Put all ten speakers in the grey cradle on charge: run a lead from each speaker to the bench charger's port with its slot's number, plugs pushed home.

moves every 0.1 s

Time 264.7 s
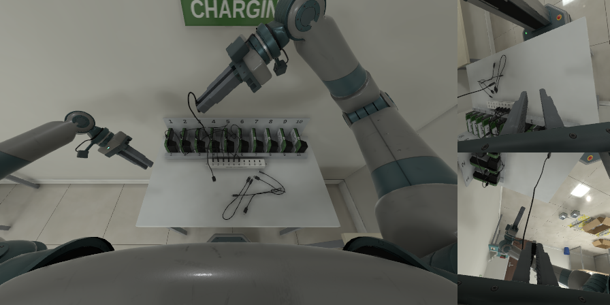C556 R479567329425563479527500404011e597575335 L411649330555582486417555499027e340578263 E500556

hold
hold
hold
hold
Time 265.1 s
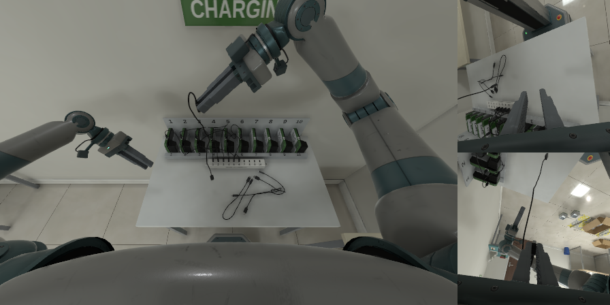C556 R479567329425563479527500404011e597575335 L411649330555582486417555499027e340578263 E500556

hold
hold
hold
hold
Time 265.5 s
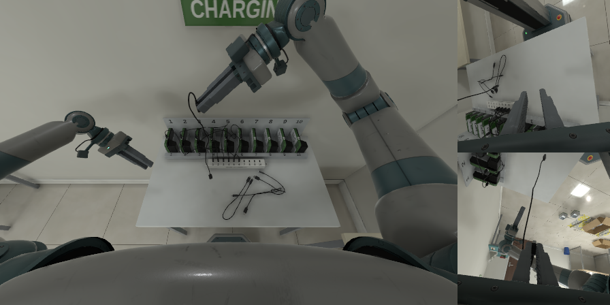C556 R479567329425563479527500404011e597575335 L411649330555582486417555499027e340578263 E500556

hold
hold
hold
hold
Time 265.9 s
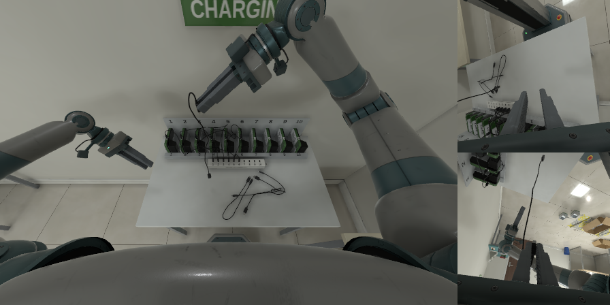C556 R479567329425563479527500404011e597575335 L411649330555582486417555499027e340578263 E500556

hold
hold
hold
hold
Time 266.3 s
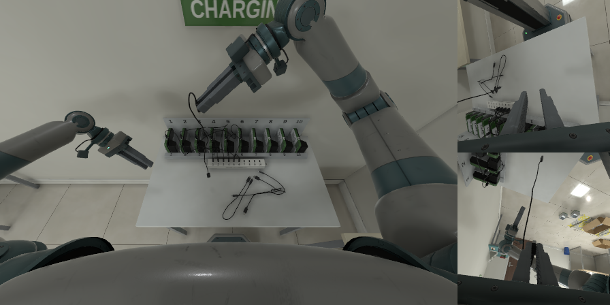C556 R479567329425563479527500404011e597575335 L411649330555582486417555499027e340578263 E500556

hold
hold
hold
hold
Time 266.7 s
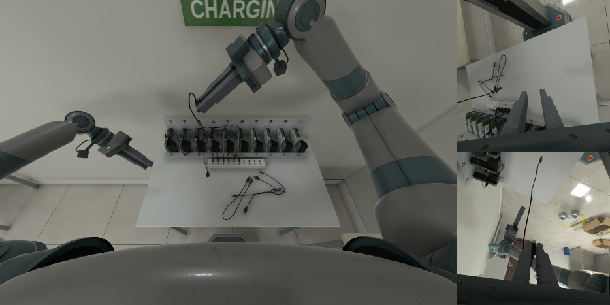C556 R479567329425563479527500404011e597575335 L411649330555582486417555499027e340578263 E500556

hold
hold
hold
hold
